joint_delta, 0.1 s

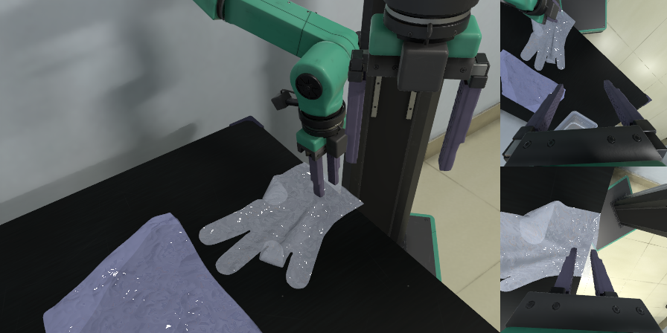R joints 4 47 -70 117 25 -72 15, 229 -119 15, -8 7 -99, -80 59 10, 26. L joints 95 15 -105 102 92 -75 87, 419 -36 255, 0 0 -100, 0 100 0, 80. Torso joints 874. Camera 770 -86 545, -71 -22 -67, -23 97 -8

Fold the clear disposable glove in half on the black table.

R495492494498510499497499 L500500500499501500500500
